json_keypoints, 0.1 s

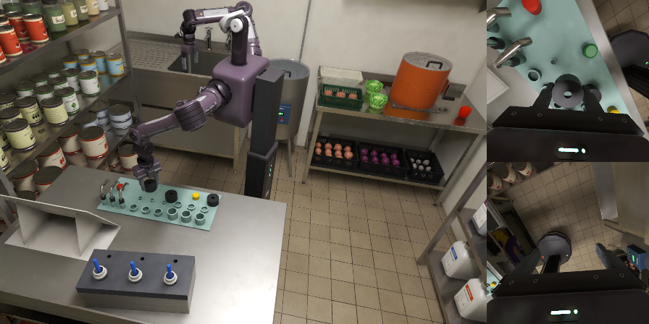R 484 -241 354, 0 0 -100, 0 -100 0, 110. L 228 499 101, 0 0 -100, -40 -92 0, 55. Base. Camera -557 1283 1109, 31 -71 -63, -90 -44 6
{"right": {"points": [483.9, -240.9, 473.8, 483.6, -176.0, 353.8, 483.6, -306.0, 353.9]}, "left": {"points": [228.3, 498.9, 220.7, 213.2, 464.6, 100.7, 243.4, 533.2, 100.7]}, "base": [0.0, 0.0, 0.000]}

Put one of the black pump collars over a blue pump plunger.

{"right": {"points": [484.2, -240.7, 473.7, 484.0, -175.8, 353.7, 484.0, -305.8, 353.8]}, "left": {"points": [228.8, 499.2, 265.4, 214.5, 466.9, 145.5, 242.7, 531.1, 145.4]}, "base": [0.2, 0.1, 0.000]}
